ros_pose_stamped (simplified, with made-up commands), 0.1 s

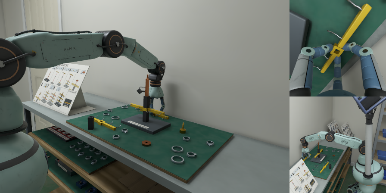R 678 12 26, 0 0 -100, 100 -4 0, 26, tips 0 -21 145, 19 10 146, -18 10 146. Base. Camera -156 -604 356, 75 62 -23, 64 -76 4
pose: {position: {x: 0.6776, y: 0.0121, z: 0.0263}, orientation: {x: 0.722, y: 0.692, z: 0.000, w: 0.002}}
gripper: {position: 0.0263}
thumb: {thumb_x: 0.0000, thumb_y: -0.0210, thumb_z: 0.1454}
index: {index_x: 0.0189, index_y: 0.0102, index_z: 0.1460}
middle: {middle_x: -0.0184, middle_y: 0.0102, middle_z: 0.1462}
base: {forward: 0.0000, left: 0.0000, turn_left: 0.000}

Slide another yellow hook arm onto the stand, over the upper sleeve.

pose: {position: {x: 0.6776, y: 0.0121, z: 0.0309}, orientation: {x: 0.722, y: 0.692, z: 0.001, w: 0.001}}
gripper: {position: 0.0094}
thumb: {thumb_x: 0.0000, thumb_y: 0.0016, thumb_z: 0.1325}
index: {index_x: -0.0106, index_y: -0.0061, index_z: 0.1251}
middle: {middle_x: 0.0112, middle_y: -0.0063, middle_z: 0.1246}
